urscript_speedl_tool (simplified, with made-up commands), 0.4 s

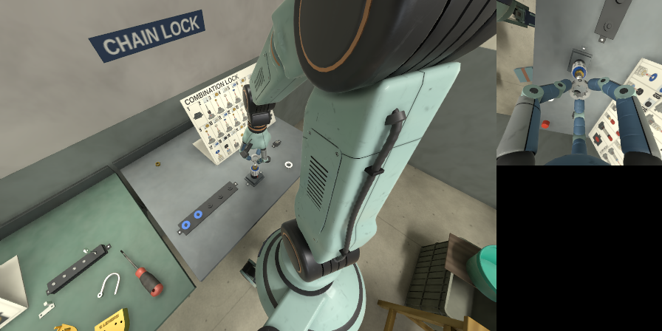R 28 516 407, 0 100 0, -56 0 83, 30, tips 0 -22 146, 20 12 147, -20 12 146. Base. Camera 672, 0 82 58, 100 0 0

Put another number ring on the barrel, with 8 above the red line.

speedl(in_tool([0.001, -0.003, 0.004, 0.00, 0.00, 0.00]), a=5)
rq_move(228)
set_thumb([0.000, 0.000, 0.000])
set_index([0.000, 0.000, 0.000])
set_middle([0.000, 0.000, 0.000])
set_base([0.000, 0.000, 0.000])
